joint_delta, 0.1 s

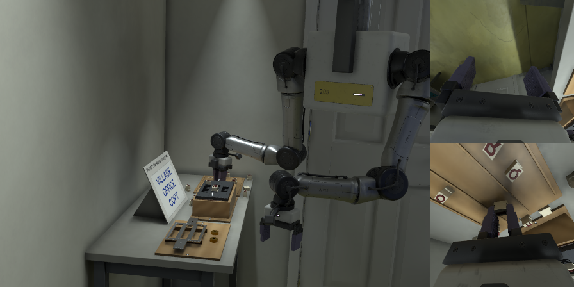R joints -14 -2 83 103 14 -98 104, -3 -576 46, 0 0 -100, 10 100 0, 19. L joints 22 -1 -42 79 14 -96 42, 449 -2 57, 0 0 -100, 0 -100 0, 94. Torso joints 516. Base. Camera 1644 666 612, -78 -60 -19, -62 79 3

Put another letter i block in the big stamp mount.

R503501477573492424502481 B500500500
